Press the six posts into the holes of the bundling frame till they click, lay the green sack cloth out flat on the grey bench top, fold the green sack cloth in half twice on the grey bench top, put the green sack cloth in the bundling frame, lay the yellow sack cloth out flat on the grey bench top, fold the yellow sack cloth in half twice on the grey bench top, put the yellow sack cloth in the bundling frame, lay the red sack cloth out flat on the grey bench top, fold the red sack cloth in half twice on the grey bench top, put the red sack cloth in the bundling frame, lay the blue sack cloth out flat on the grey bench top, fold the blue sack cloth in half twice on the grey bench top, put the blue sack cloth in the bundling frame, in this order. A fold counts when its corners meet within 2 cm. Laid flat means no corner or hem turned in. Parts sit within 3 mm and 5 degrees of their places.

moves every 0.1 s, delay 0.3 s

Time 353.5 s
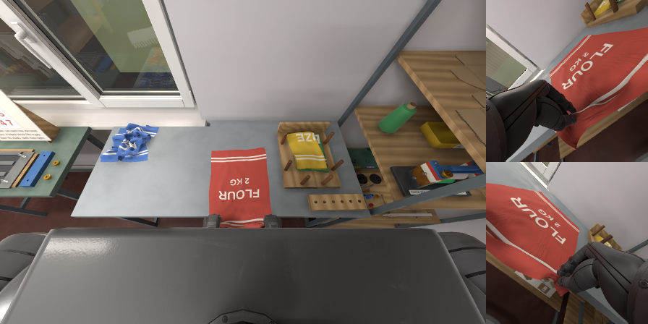C563 R528687269499598518500482598000t512529605i520539605m507540606r491536547l482535543e578612193 L476686269500598518500518402000t513471604i519458605m503461605r492464547l482465543e421613199 E500562

hold
R501500502 L500500501
hold
L500500501
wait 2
Rt503518494i497494498m498493496 Lt502484494i499507497m501505496
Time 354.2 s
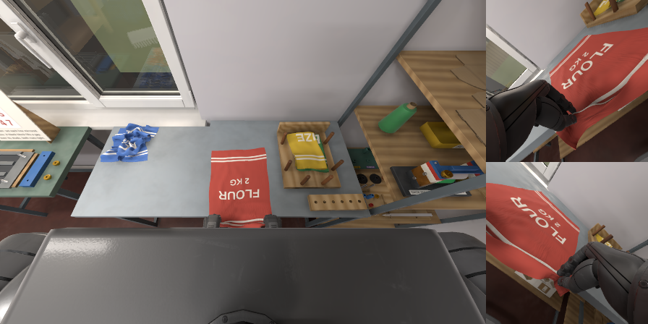C563 R528687269499598518500482598000t512529605i520539605m507540606r491536547l482535543e578613194 L476687269500598518500518402000t513471604i519458605m503461605r492464547l482465543e421613199 E500562

Rt501504498i500506501m499505499r500499503l500500502 Lt501497498i501495500m502493500r500500503l500500502
R500499500t501489500i500520501m499520500r501497505l501499504 L500499501t500511500i501482501m501478501r500502507l501502506
Rt501483500i502524501m500524500r500499504l501498506 Lt499517501i501480501m501475501
Rt500482501i500521499m499519500r500500502 Lt499518501i500485500m501481500r500501503l500501502
Rt500490500i499512499r500500502l500499503 L500500500t500510500i500490499r500500502l500500502
Rt500497500
Rr500500502 Lt500501500m500499500r500500502
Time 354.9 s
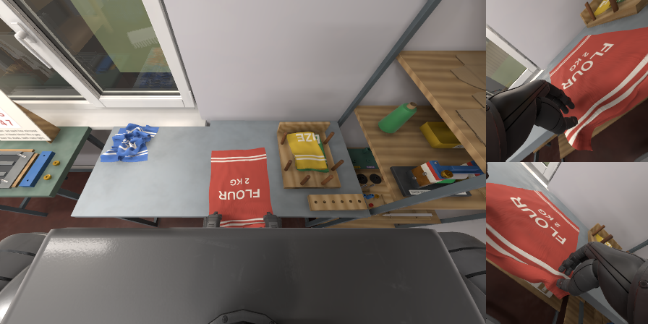C563 R528686269499598518500482598029t513518605i521558606m506560606r491534552l482533548e578612193 L476686270500598518500518402029t513481605i520441606m505439606r492466553l482467548e421613200 E500562

Rr500500502 Ll500500501
hold
hold
Rr500500501 L500499500
R500499500
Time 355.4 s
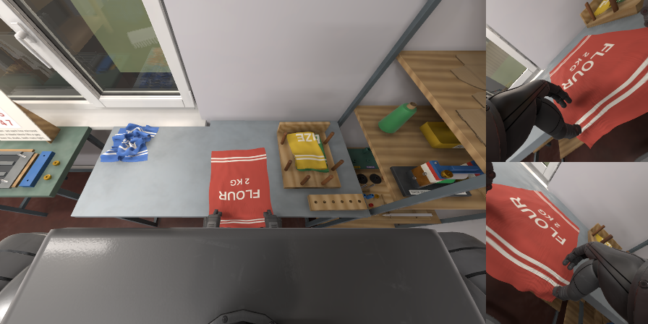C563 R528686269499598518500482598041t512513605i520566606m505566605r492534554l482533550e578612193 L476686270500598518500518402041t513488605i520434605m505434605r492466555l482467550e421613199 E500562

L500498500
hold
R500499501
R500498501 L500499501
hold
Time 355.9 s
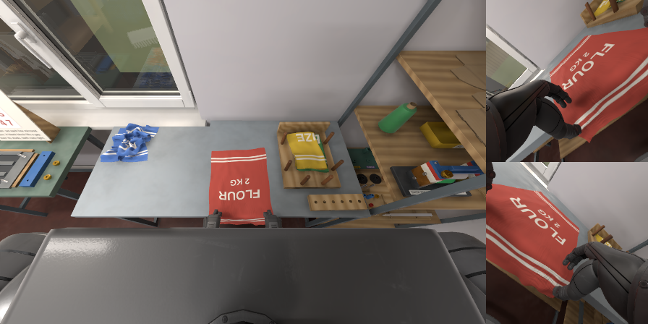C563 R528686269499598518500482598041t512513605i520566606m505566605r492534555l482533550e578612193 L476686270500598518500518402041t513488605i520434605m505434605r492466555l482467550e421613199 E500562

R500492500 L500492502
R500480501 L501481503
R499474511499499499500 L502475513499501500500
R496475530498497499500 L503477530497502500500
R493484549496494499500e506521540 L503484548496503501500
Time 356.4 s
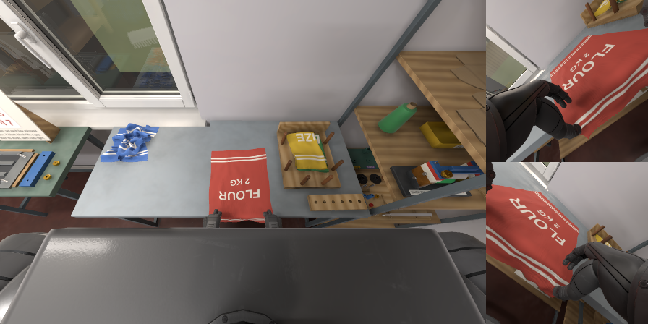C563 R528685269499598518500482598041t512513605i520566606m505566605r492534556l482533550e578612193 L476685270500598518500518402041t513488605i520434605m505434605r492466555l482467550e421613199 E500562

R491492563495492499500e504527557 L503493560495504501500
R490498570494491499500e502527567 L504498566495504500500
R490501572494490499500e499523571 L504501568494504500500
R490501572494490499500e496517573 L504501568494504500500
R490501572494490500500e494512574 L504501568494504500500
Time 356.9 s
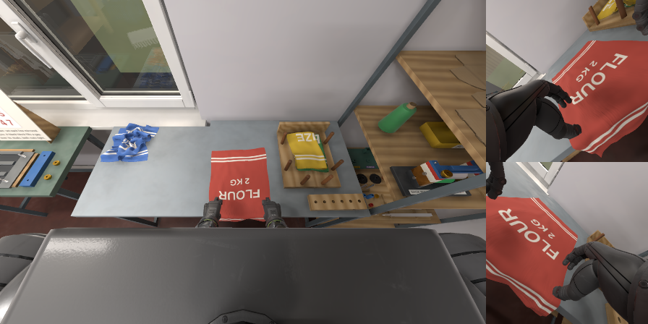C563 R526677283500599514495486599041t512513605i520566605m505566605r492534556l482533550e581617203 L477677283500599514498514401041t513488605i520434605m505434605r492466555l482467550e420617208 E500562

R490501571494490500500e492506575 L504501567494505500500
R490502571494490500500e490501574 L503502566494505500500
R491507566495491499500e486496568 L503507562495504500500
R492518558496494499500 L502517555496503500500
R494526544498496500500 L501526542
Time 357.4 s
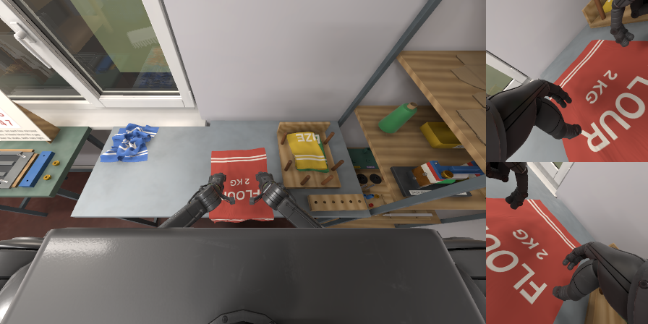C563 R522678312500600505480495598041t512513605i520566605m505566605r492534556l482533550e579624233 L479679311500600505492505400041t513488605i520434605m505434605r492466555l482467550e424623232 E500562

R497531529 L500531528
R500526520 L500526520
R502516519501501500500 L501516520501501500500
R503507523501502500500 L502506525501502500500
R503502527500503500500 L502503530
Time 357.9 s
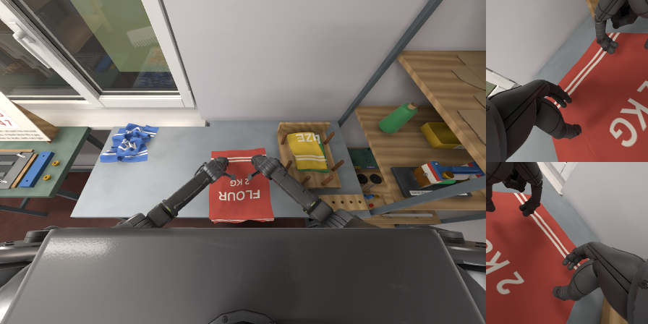C563 R519687335501600499471501596041t512513605i520566605m505566605r492534556l482533550e570622256 L480688332500600499487499401041t513488605i520434605m505434605r492466555l482467550e433623253 E500562

R504502530500503500500 L502503534500502500500t500498500
R504502532500503500500 L503503535500502500500m500498501
R505502531500503500500m500501500 L503503534500503500500
R504502531500503500500 L503503533t501497500i499497501
R505502531i501501500 L503504533500503500500m500497501
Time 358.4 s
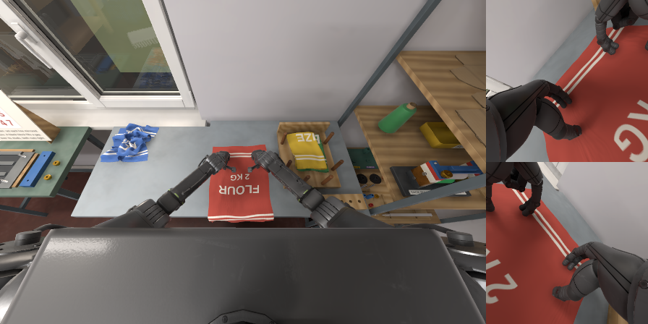C563 R520690346500600500474500597041t513512605i520565605m505565605r492534556l482533550e564620267 L481690345500600500485500401041t512489605i520436605m505435605r492466555l482467550e438620265 E500562

R504502531500502499500t500502499 L503504534t501497500i500496501
R505502530500503499500m500501501 L502504533500502501500i500495500
R504502528i500502500m500502501 L502504530500502501500m500497501
R503496520500502500500t500501500 L501498522
R502486510t500500501i500503501 L500488511i501496500
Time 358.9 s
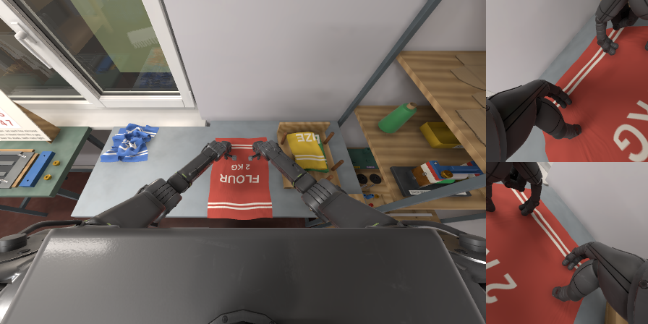C563 R521690360500600500477501597040t513512604i520564605m505565605r492534556l482533550e557613279 L482690360501600500481500402039t513487605i519436606m505435605r492466555l482467550e447613279 E500562

R503476496500502500500t500499501 L498478496500499500500m500497501e475508491
R506469481501503500500i499500500m500500499 L494470480500497500500t499500500i500501500m500499500
R511471465501506500500m500499500 L489471464500494500500t499501500i500503500m500501499
R516479452500509500500i500499500m500499500e538522456 L483479452500491500500m500502499
R519488447500511500500i500499500e533519453 L480488447500489500500t500501500
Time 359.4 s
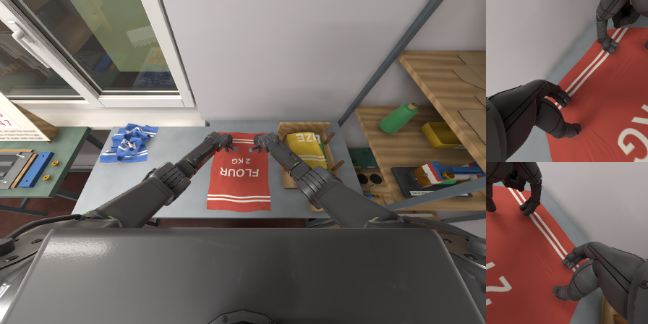C563 R523687364500600499480501598042t513513605i520567606m505567606r492534556l482533550e556611279 L482687365500600499480499402042t513486605i520431605m505432606r492466555l482467550e449609281 E500562

R520493447500512500500e528516453 L479494447500489500500
R518496453500511500500 L481496453500490500500
R515497461500509500500 L485497461500491500500
R510498472499506500500 L489498472
R506499484
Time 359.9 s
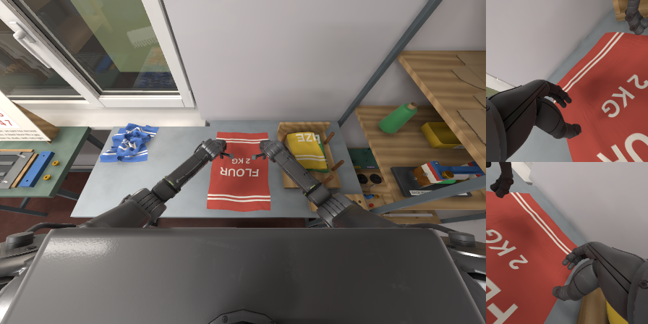C563 R529678346500600500493500600041t513512605i520566606m505566606r492534556l482533550e573621258 L475679347500600500493500400041t512487605i520434605m505434605r492466555l482467550e430619262 E500562

L497500493
hold
hold
L500499499500499500500
hold
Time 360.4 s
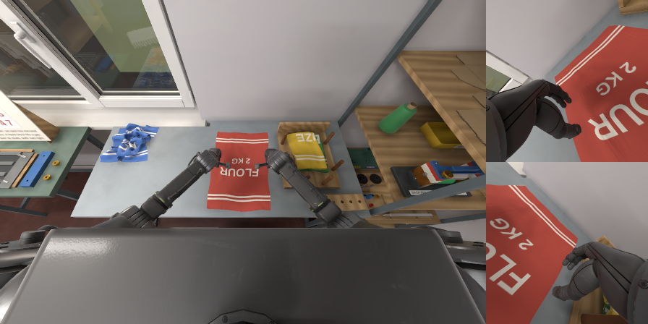C563 R533677338500600500500500600041t513512605i520566605m505566606r492534556l482533550e575622253 L472678339500600500499500400041t513487605i520434605m505434605r492466555l482467550e427620256 E500562

hold
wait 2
R500499499
L500499498
R500499498
hold
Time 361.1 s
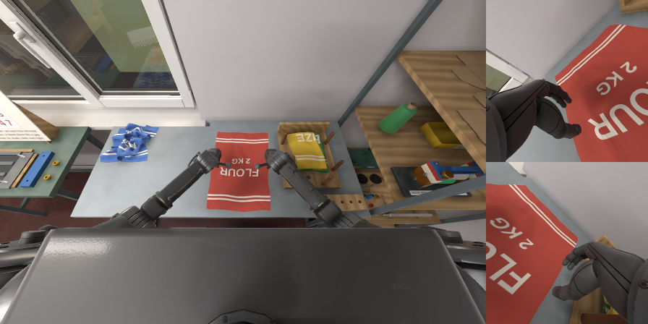C563 R533678337500600499500501600041t513512605i520566605m505566606r492534556l482533550e575622252 L472678338500600500500500400041t513487605i520434605m505434605r492466555l482467550e427620255 E500562

hold
hold
R497508501501501500500 L495507501500502500500
R494516503501502500500 L490515504500503500500
R492524503501503500500 L488523505500503501500
R492527503 L490527505
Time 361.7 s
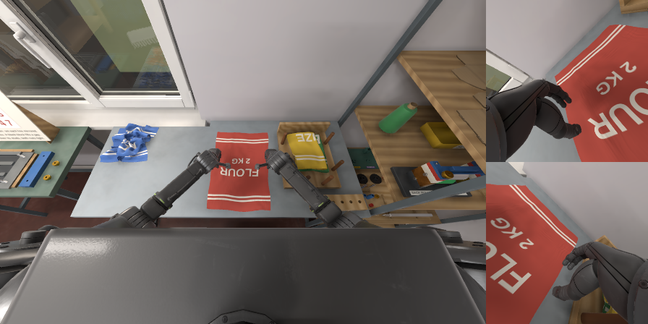C563 R533678337501600500500500600041t513512605i520566605m505566606r492534556l482533550e575622252 L472678338500600500500500400041t513487605i520434605m505434605r492466555l482467550e426620255 E500562

R495526501 L494526502500502500500
R498522500 L497522500
R500513499 L499513499
R500506499 L500506499
hold
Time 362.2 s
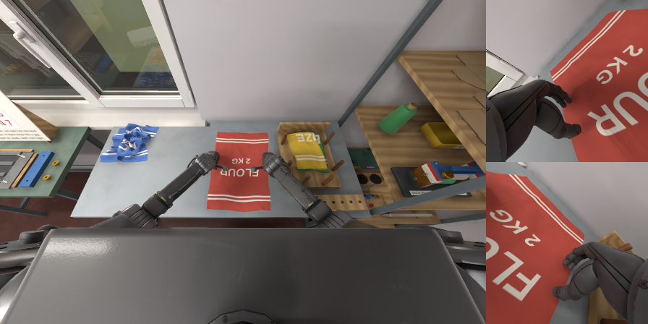C563 R530689338501600500503500600041t513512605i520566605m505566606r492534556l482533550e569623253 L468689340500600500496500400041t513487605i520434605m505434605r492466555l482467550e428620257 E500562

hold
hold
Rt500505500i500495500m500495500 Lt500495500i500505500m500504501
hold
Ri500495500m500495500 Li500505500m500505500
Rt500505500i500494500m500495500 Lt500495500i500505500m500505500
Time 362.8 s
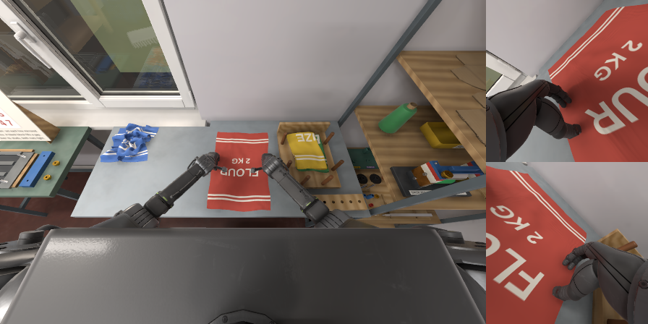C563 R530690339500600500503500600040t513513605i520565606m505565605r492534556l482533550e568624255 L468690341500600500496500400040t513487605i520435605m505435605r492466555l482467550e428620258 E500562

R501502500t500505500i500494500m500495500 Lt500495500i500505500m500505500
Rt500506500i500494500m500495500 Li500506500m500505500
Rt500506500i500494500m500495500 Lt500494500i500506500m500505500
Rt500507500i500494500m500495500 Lt500494500i500506500m500505500
Rt500508499i500494499m500495500 Lt500494500i500506500m500505501
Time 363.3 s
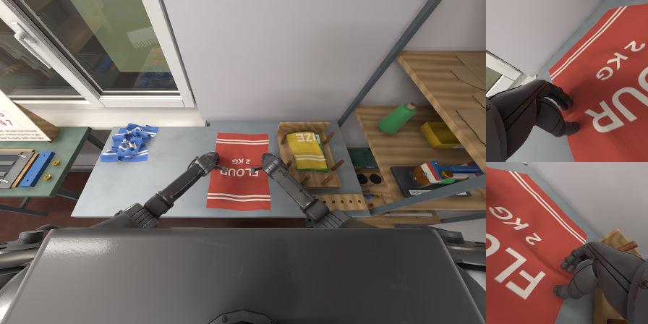C563 R530690339500600500503500600030t512515605i520557606m505558605r492534556l482533550e568624255 L468690341500600500496500400028t512482605i520442606m505441605r492466555l482467550e429620258 E500562

Rt500508499i500493499m500495500 Lt500493499i500506499m500505500
Rt501508499i500494500m500495500 Lt501493499i500506500m500505500
Rm500495500 Lt501493500i500506500m500505500
Rt501506500i500495500m500495500 Li500505500m500505500
Rt500505500i500494499m500495500 Lt500495500i500506500m500505500
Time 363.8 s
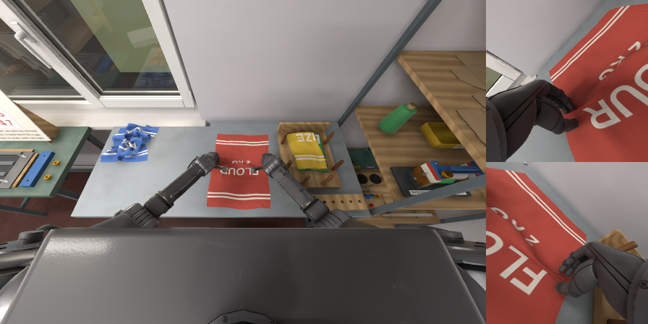C563 R530690339500600500503500600013t512522605i520547605m505549605r492534556l482533550e568623255 L468690341500600500496500400013t512476605i520451605m505450605r492466555l482467550e428620258 E500562

Rt500505500i500494499m500495500 Lt500493499i500506499m500505500
Rt500506500m500495500 Lt500493499i499506498m500505500
Rt500507500m500494500 Lm500506500
Rt500504499m500496499 Lt501493498i499503499m500502499
Rt501512497i498495498m499496498r500500499 Lt501486495i498506498m499505497r500500498l500500499
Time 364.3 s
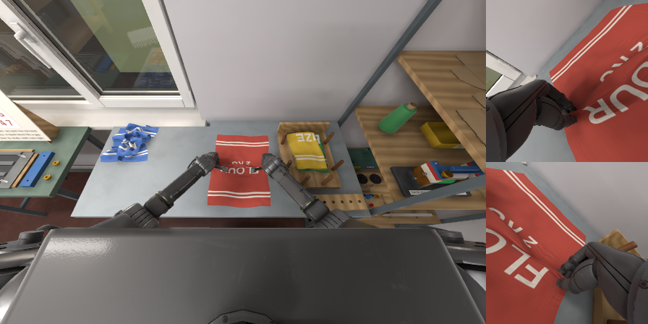C563 R530690339500600501503499600003t512527605i521541605m505544606r492534556l482533550e568624255 L468690341500600500496500400002t512471605i521458605m506456606r492466555l482467550e428620258 E500562

Rt502519494i497492497m499493496r500500497l500500498 Lt502479492i497510496m499507495l501500498
Rt502524491i496490495m499491494l501500498 Lt502479492i496510496m499508496r500500497
Lm499508496l501500498
Rr500500498l501501498 Lt503479492r500500498l501500498
Rr500500498 Lt503479492i497510496r500500498l500500498
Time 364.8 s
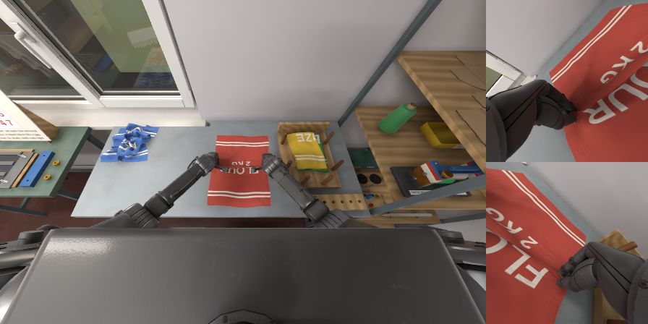C563 R530690339500600500503500600000t512528605i521540605m505541606r492534553l482533548e568624255 L468690341500600500496500400000t512469605i521460605m506458605r492466553l483467548e429620258 E500562

Rm501490495r500500498l500500498 Lr500500498l500500498
Rr500500498l500500498 Lr500500498l500500498
Rr500500498 Lr500500498
Rr500500498l500500498 Lr500500498l500499498
Rr500501498l500501498
R501499499 L500498499501499500500r499499499
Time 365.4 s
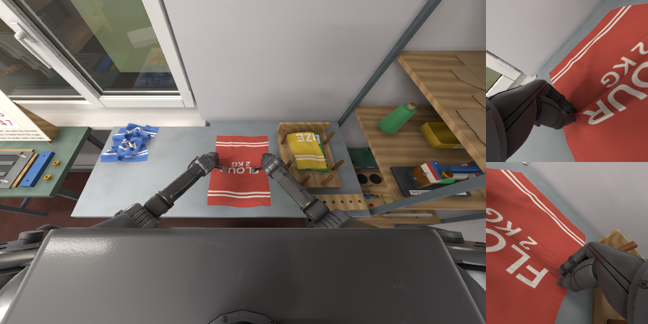C563 R530690339500600500503500600000t512529605i521540605m504541606r492534551l482533546e568624255 L468690341500600500496500400000t512469605i520459605m505458605r492466550l483467545e429620258 E500562

R501487500502500501500 L500487498502499500500l500499499
R501472500504499501500r500501499 L500472497504498500500r500499499
R501454500506498500500e519498493 L500454496506497500500r500499499e482497489
R501444498508498500500i496491496e521497493 L499444494508497500500r500499499
R501443497511498500500r499501499 L500443494512498500500l500499500
R500446496515499500500 L500446494515499500500r500499499
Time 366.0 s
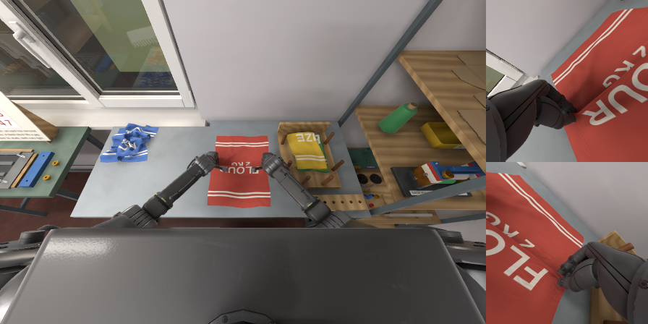C563 R530684339500600503503497600000t511529605i521539605m505541606r492535548l482535543e571623252 L468684339500600502497502400000t512469605i520460605m505458605r492465548l482466543e426620254 E500562

R500450495519499500500 L500450494519499500500
R501450494522500500500 L500450494522499500500
R501448493523500500500 L500448492524500500500
R501445491524500500500 L500444491525500500500
R500443486524500500500e508500474 L500443487525500500500e491499474
